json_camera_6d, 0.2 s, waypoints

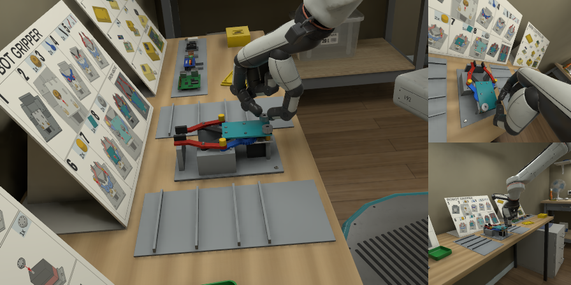R 93 -45 849, 6 86 51, -74 -30 60, 2, tips 20 49 155, 26 80 156, 9 64 89, -14 61 80, -31 59 73. Camera 1255, -9 -86 -50
{"arm": {"position": [0.093, -0.045, 0.849], "rotation": [-0.667, 0.412, -0.621, -0.743, -0.303, 0.597], "gripper": 0.002, "thumb": [0.020, 0.049, 0.155], "index": [0.026, 0.080, 0.156], "middle": [0.009, 0.064, 0.089], "ring": [-0.014, 0.061, 0.080], "little": [-0.031, 0.059, 0.073]}}

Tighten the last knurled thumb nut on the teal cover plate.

{"arm": {"position": [0.094, -0.044, 0.850], "rotation": [-0.757, 0.380, -0.531, -0.650, -0.354, 0.673], "gripper": 0.000, "thumb": [0.029, 0.068, 0.145], "index": [0.029, 0.065, 0.148], "middle": [0.009, 0.064, 0.089], "ring": [-0.014, 0.061, 0.079], "little": [-0.030, 0.059, 0.073]}}
